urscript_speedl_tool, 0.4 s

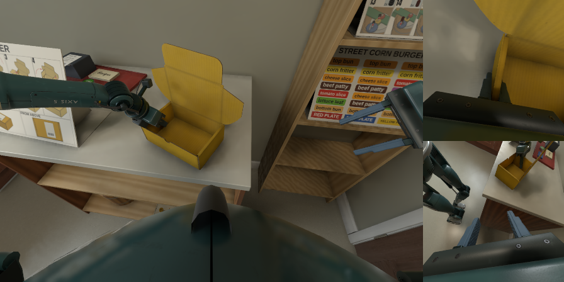R 306 279 249, -71 69 12, -25 -41 88, 60. L -182 447 462, 28 86 43, 84 0 -54, 9. Base. Head 0 50. Camera 472, 0 77 64, 100 0 0

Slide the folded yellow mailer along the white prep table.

speedl(in_tool([0.000, 0.000, -0.001, 0.00, 0.00, 0.00]), a=5) # right
rq_move(116) # right
speedl(in_tool([-0.002, 0.000, -0.001, -0.01, 0.00, 0.02]), a=5) # left
rq_move(204) # left
set_base([0.000, 0.000, 0.000])
set_head([0.00, 0.00])
